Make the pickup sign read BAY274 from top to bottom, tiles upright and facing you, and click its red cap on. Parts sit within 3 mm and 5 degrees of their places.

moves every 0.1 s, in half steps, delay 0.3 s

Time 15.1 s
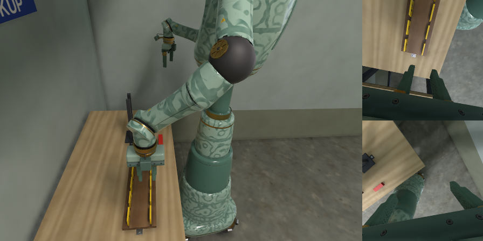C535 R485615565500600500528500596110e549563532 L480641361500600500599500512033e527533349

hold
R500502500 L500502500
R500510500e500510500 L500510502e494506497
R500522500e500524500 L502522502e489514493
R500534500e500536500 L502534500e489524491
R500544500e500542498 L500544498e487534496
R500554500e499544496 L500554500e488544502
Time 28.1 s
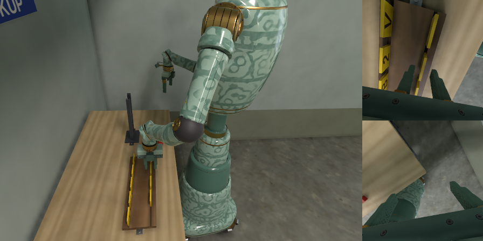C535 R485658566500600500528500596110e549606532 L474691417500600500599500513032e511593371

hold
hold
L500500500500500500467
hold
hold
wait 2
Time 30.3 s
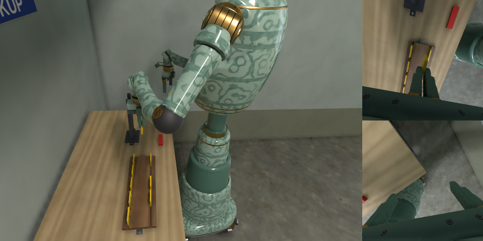C535 R485658566500600500528500596110e549606532 L462643441500600501599500512004e495587374

L453444585e443486585
L450458592e451484594
L449472596e460484601
L449488598
L452500592
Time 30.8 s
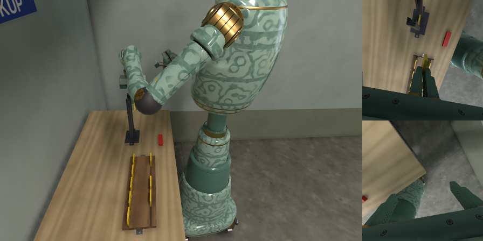C535 R485658566500600500528500596110e549606532 L451625462501600501599499512004e478584393

L462506572
L475506550
L487504524
L495502507
hold
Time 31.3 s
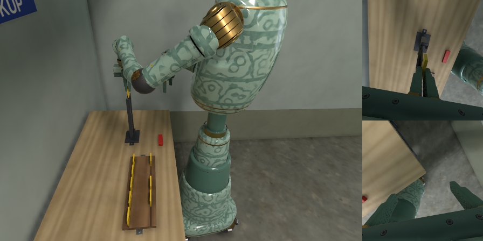C535 R484658566500600500528500596110e549606532 L439624485502600501599498512004e471579419

hold
L502512498
L500522498
L500526500
L500526500
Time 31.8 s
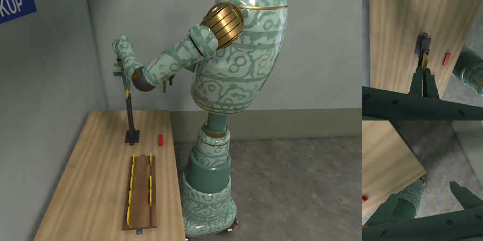C535 R485658566500600500528500596110e549606532 L438624487500600502599499512004e471579423

L502536500
L502550500
L500560500
L500566500
L502568500
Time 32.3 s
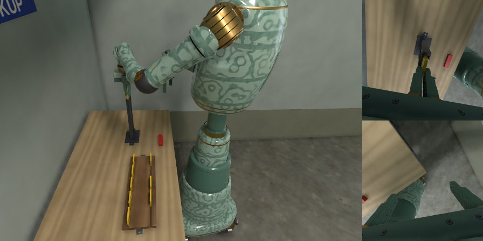C535 R485658565500600500528500596110e549606532 L438633487501600501599499512004e473581423

L500566500
L500552500
L500534500
L500516500
hold
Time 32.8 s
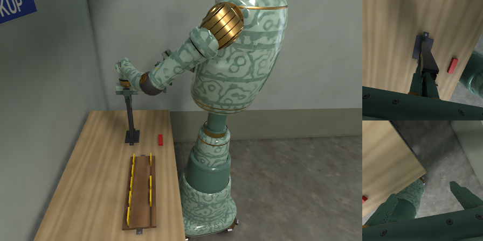C535 R485658566500600500528500596110e549606532 L438651487501600501599499512004e477584426

hold
hold
L500498500500500500514
hold
hold
hold
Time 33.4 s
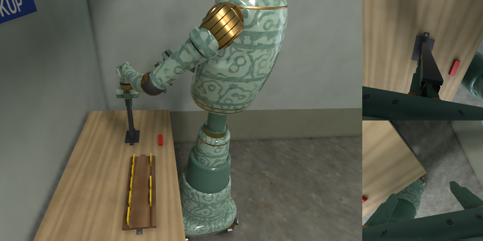C535 R485658566500600500528500596110e549606532 L438654487500600501599499512004e478585427

hold
hold
L502496500500500500514
L502478500
L500454500
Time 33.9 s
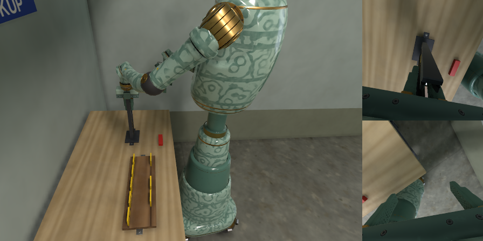C535 R485658566500600500528500596110e549606532 L438654487500600501599499512018e478585427

L500424500
L502402498
L504394485
L508402469
L513434438
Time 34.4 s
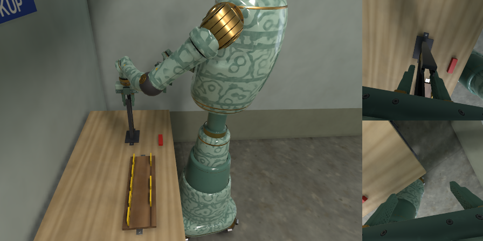C535 R485658566500600500528500596110e549606532 L438644487500600502599500512032e476584425

L522474410
L526508397
L526530395e535520406
L524548400e547524415
L523560406e552522422
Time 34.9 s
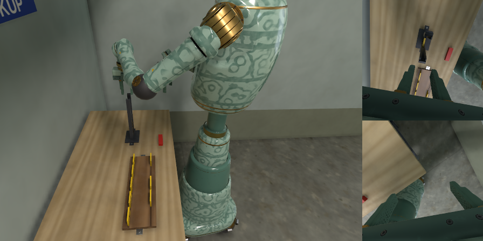C535 R484658566500600500528500596110e549606532 L441624475500600502599500512032e473582410

L520568414
L519574419
L517578423498500500500
L518582425
L518582427
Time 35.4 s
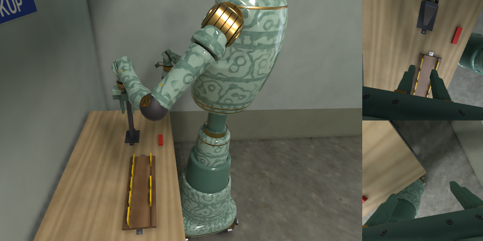C535 R485658566500600500528500596110e549606532 L446637449500600502599499512032e485587387

L518582429
L516584429
L515584431498498500500
L514590441
L512594454
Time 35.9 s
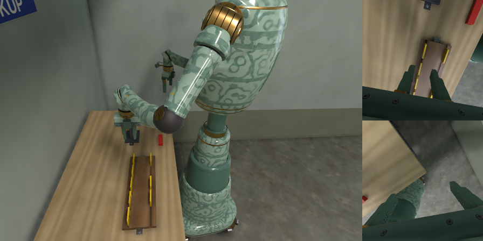C535 R485658566500600500528500596110e549606532 L450659429501600501599499512032e497589375

L508592473
L502580486
L502560498
L500540502
L500520502
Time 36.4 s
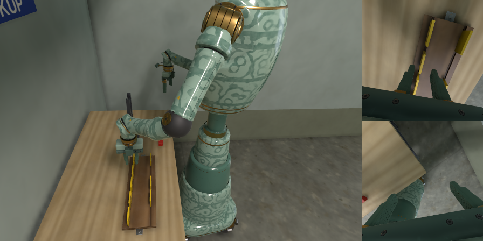C535 R485658565500600500528500596110e549606532 L453684415501600500599499513032e502592376

hold
hold
hold
hold
L500500500500500500467
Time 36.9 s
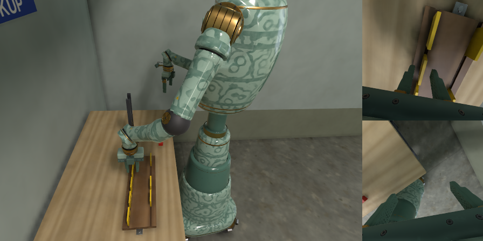C535 R485658566500600500528500596110e549606532 L453694414500600500599500513032e501595382

hold
hold
hold
hold
L500480502
L500458502
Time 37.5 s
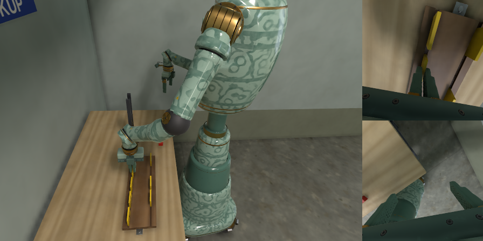C535 R485658566500600500528500596110e549606532 L453694414500600500599500513004e501595382

L499432504
L498412512
L495400525
L493398537
L489402550
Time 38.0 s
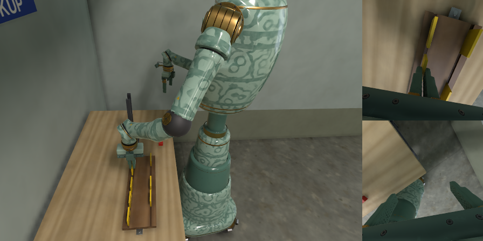C535 R485658566500600500528500596110e549606532 L453685415500600500599500513004e502593377

L486408559e474496514
L487410564
L487412566502502500500
L485412567
L485412567
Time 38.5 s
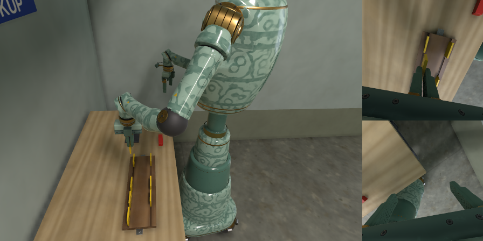C535 R485658566500600500528500596110e549606532 L451660426500600500599500513004e498589373

L484416571
L483422577
L482432585
L481444594
L478458600502500500500e456486591
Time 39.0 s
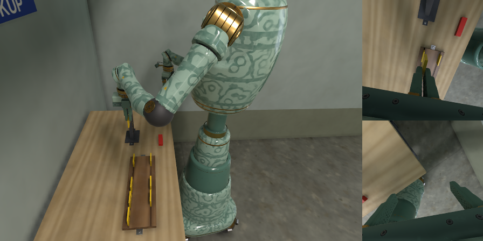C535 R485658565500600500528500596110e549606532 L447637444500600501599500512004e486586382

L476472604e468490600
L478488604e478490602
L480500600e488490601
L483506579e495492579
L489506552e500494555
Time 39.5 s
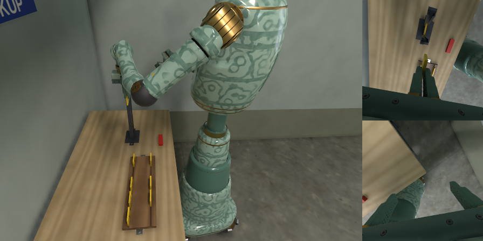C535 R485658566500600500528500596110e549606532 L442623469501600501599499512004e473582405

L495504525
L499502506
hold
hold
L500510498
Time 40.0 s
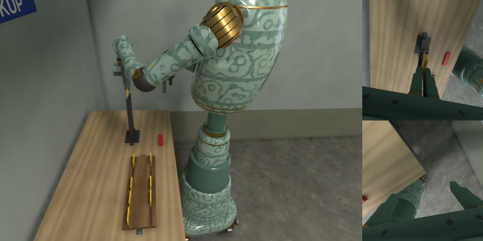C535 R485658566500600500528500596110e549606532 L438624487501600501599499512004e472579423

L500522498
L500526498
L500526498
L500536500
L502550500
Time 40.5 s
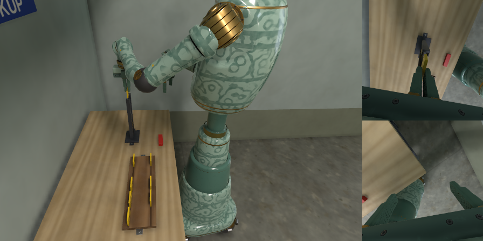C535 R485658566500600500528500596110e549606532 L438626487501600502599499512004e473580423

L502562500500500500500
L500568500
L500568500
L502564500
L500550500
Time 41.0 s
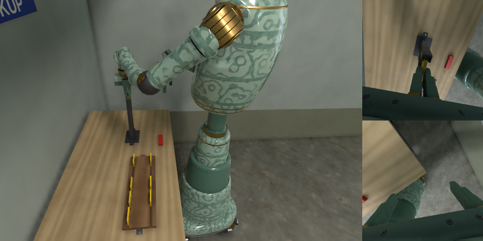C535 R485658566500600500528500596110e549606532 L438638487501600501599499512004e476583424

L500534500
L500516500
hold
hold
hold
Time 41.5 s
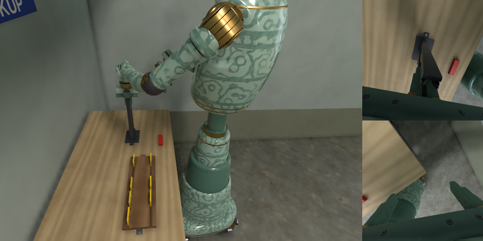C535 R485658566500600500528500596110e549606532 L438653487501600501599499512004e478585428

hold
L502500500500500500514
hold
hold
hold
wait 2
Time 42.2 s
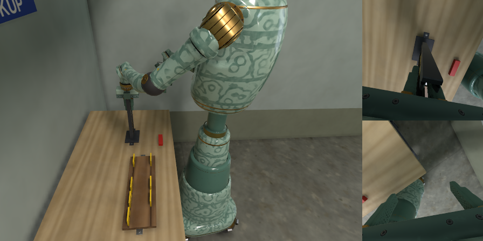C535 R485658566500600500528500596110e549606532 L438654487500600502599499512018e479585428

L500478498500500500514
L500452498
L500422500
L500404500
L502396488
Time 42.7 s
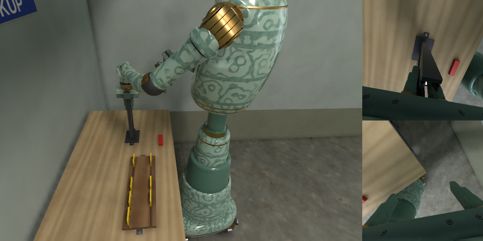C535 R485658566500600500528500596110e549606532 L438652487500600502599499512024e478585427

L506400471
L512432440
L516468411
L519498394
L521516392
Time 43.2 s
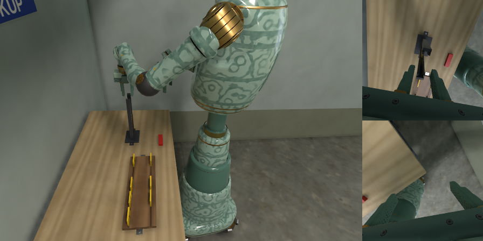C535 R485658566500600500528500596110e549606532 L439628484500600502599500512032e474582420

L521526394
L522532396e544512409
L522538396e551512416
L520542398
L520546400
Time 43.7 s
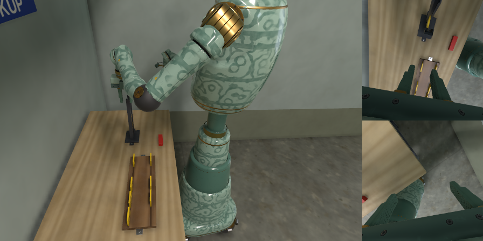C535 R485658565500600500528500596110e549606532 L443627458500600502599500512032e478584395

L519548402498500500500
L519550402
L519548404
L519548404e551484446
L519550404
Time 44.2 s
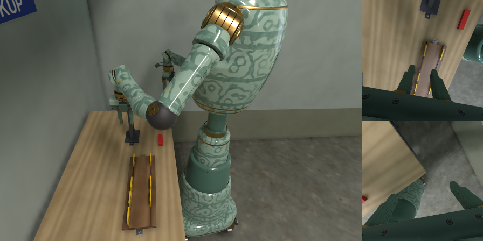C535 R485658565500600500528500596110e549606532 L447639431500600502599500512032e492585373

L519550402
L519548402
L519548402498500500500
L519548404
L519548404
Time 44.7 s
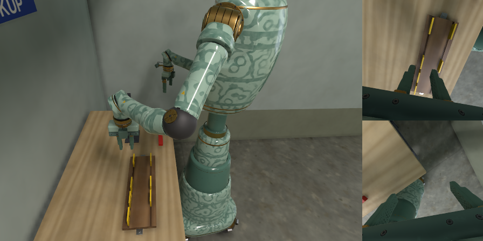C535 R485658566500600500528500596110e549606532 L452652405500600501599500512032e505580358

L519550404
L519550404e523496491
L517552407
L517564417
L513576434
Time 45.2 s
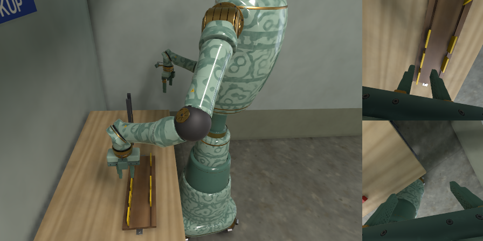C535 R485658566500600500528500596110e549606532 L456666379500600501599500512032e512574351

L508580458
L503576481498498500500
L501560496
L500542502
L501522504
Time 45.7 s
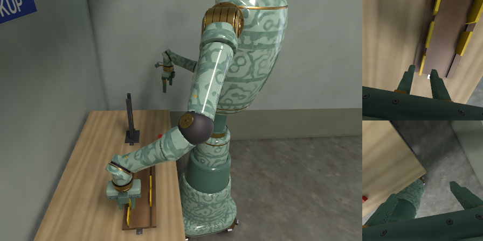C535 R485658565500600500528500596110e549606532 L460684359500600501599500512032e514581356

hold
hold
hold
L498500500500500500467
hold
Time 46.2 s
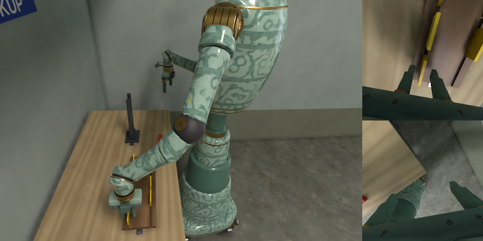C535 R485658566500600500528500596110e549606532 L460694359500600500599500513032e511587364

hold
hold
hold
L500480500
L500458500
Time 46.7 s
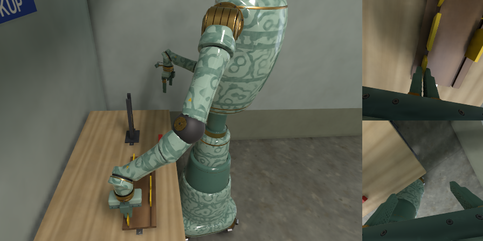C535 R485658566500600500528500596110e549606532 L460694359500600500599500513004e510587364

L499432508
L497416523
L494410541
L491416562
L487426579
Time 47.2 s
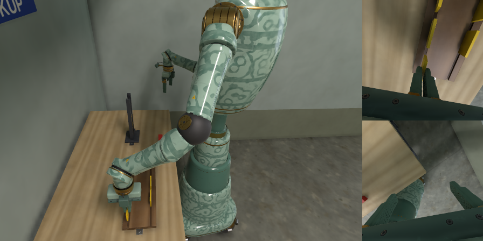C535 R485658565500600500528500596110e549606532 L459683360499600499599501513004e513582357

L484438587
L483444593
L483444595
L483446595502502500500e477520521
L483446593
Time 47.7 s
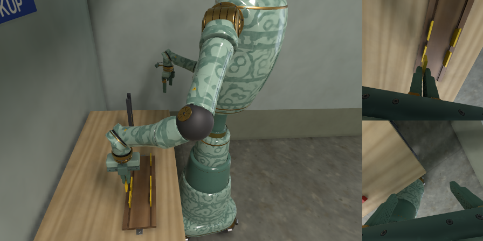C535 R485658566500600500528500596110e549606532 L456664378500600500599500513004e512572349

L483446593
L483446591
L483446593
L483446593
L483446593
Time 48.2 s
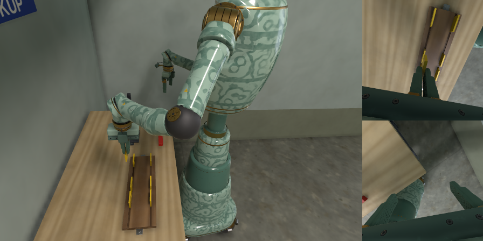C535 R485658565500600500528500596110e549606532 L452649404500600500599500512004e506576355

L483446593
L483448593
L483450595e445510570
L483454597502500500500e446506576
L482458600e447500580
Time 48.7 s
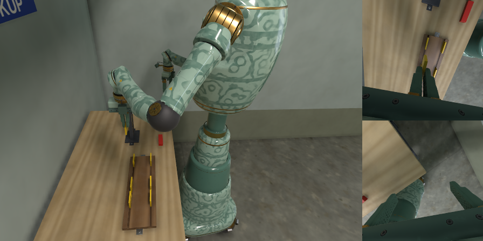C535 R485658566500600500528500596110e549606532 L448635429500600501599500512004e492581368

L482466600e449496584
L480474604e456496591
L481484606
L481492606
L482500603
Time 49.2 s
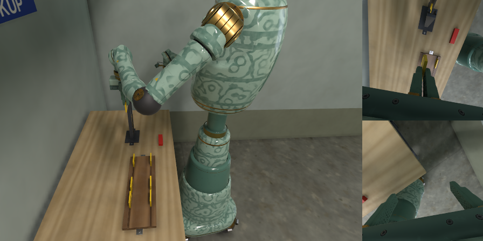C535 R485658566500600500528500596110e549606532 L443624455501600501599499512004e478582389

L484506599
L487508577
L491506552
L495504525
hold
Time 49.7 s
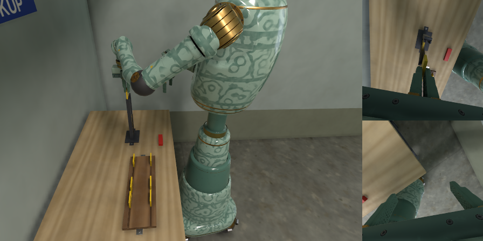C535 R485658566500600500528500596110e549606532 L439623482501600500599499512004e471580416

hold
hold
L502512500
L502522500
L500526500e513514506
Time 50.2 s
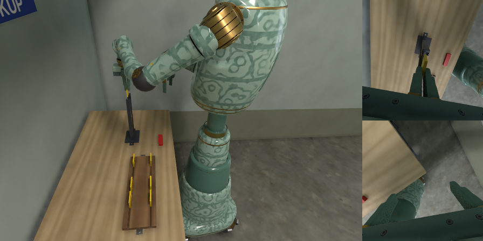C535 R485658565500600500528500596110e549606532 L438624487500600501599500512004e471579423

L500526500
L502538500
L502550500
L500560500
L500566500
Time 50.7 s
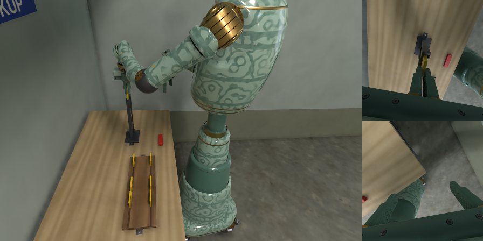C535 R485658566500600500528500596110e549606532 L438630487501600501599499512004e473581424

L500568500
L502564498
L502550498
L500534500
L500516500
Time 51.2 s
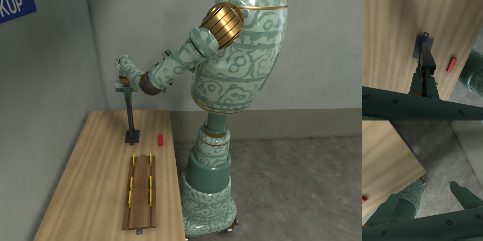C535 R485658566500600500528500596110e549606532 L438647487501600501599499512004e477584426

hold
hold
L500500498500500500514
hold
hold
hold
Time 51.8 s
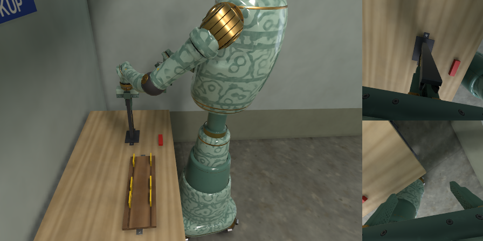C535 R485658566500600500528500596110e549606532 L438654487500600501599500512004e478585428

hold
hold
L502478500500500500514
L502454502
L500426500
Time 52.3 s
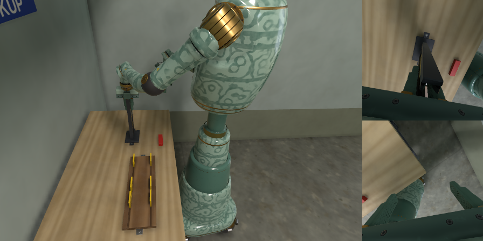C535 R485658566500600500528500596110e549606532 L438654487500600501599500512018e478585428

L500406498
L505398491
L511402478500500498500
L523430450
L534462423
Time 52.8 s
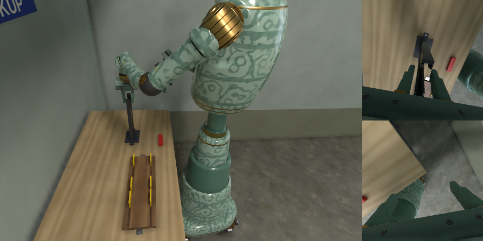C535 R485658566500600500528500596110e549606532 L438639487500600502599500512032e476584424

L541496407
L545518403
L545532405
L544540409
L542550411
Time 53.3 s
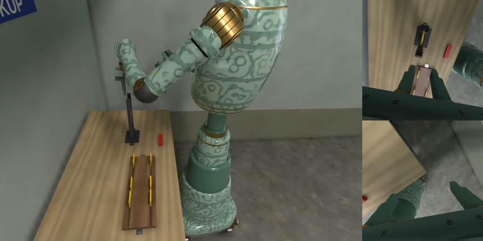C535 R485658566500600500528500596110e549606532 L444624472500600502599500512032e475584407

L540554414e562514425
L539558416e565512432
L537562420498500500500
L535564422
L535564422
